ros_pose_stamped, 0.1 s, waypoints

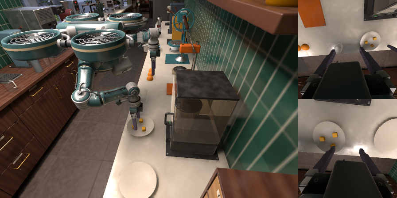R 277 -338 172, 2 0 -100, -1 -100 0, 80. L 348 -19 340, 0 0 -100, 0 -100 0, 80. Camera 424 -892 798, -10 77 -63, 99 11 -3
right_pose: {position: {x: 0.2773, y: -0.3376, z: 0.1722}, orientation: {x: -1.000, y: 0.004, z: -0.008, w: 0.001}}
right_gripper: {position: 0.0800}
left_pose: {position: {x: 0.3483, y: -0.0195, z: 0.3402}, orientation: {x: -1.000, y: 0.000, z: 0.000, w: 0.000}}
left_gripper: {position: 0.0800}

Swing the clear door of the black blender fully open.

right_pose: {position: {x: 0.3365, y: -0.3600, z: 0.1729}, orientation: {x: -0.991, y: 0.072, z: -0.111, w: 0.006}}
left_pose: {position: {x: 0.3482, y: -0.0196, z: 0.3396}, orientation: {x: -1.000, y: 0.000, z: 0.000, w: 0.000}}
